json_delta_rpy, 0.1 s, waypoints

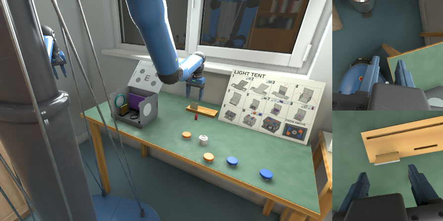R 563 -368 102, 0 0 -100, -35 -94 0, 69. L 392 347 230, 28 12 -95, 69 -71 12, 30. Base. Camera -435 -394 528, 87 17 -47, 20 -98 2

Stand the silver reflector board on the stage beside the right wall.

{"right": {"position": {"x": 5.9, "y": -3.9, "z": -15.0}, "rotation": {"roll": -0.1, "pitch": -0.1, "yaw": -0.3}}, "left": {"position": {"x": 0.8, "y": -0.6, "z": 0.6}, "rotation": {"roll": -0.3, "pitch": 0.0, "yaw": -0.1}}, "base": {"forward": -0.1, "left": 0.4, "turn_left": 0.0}}
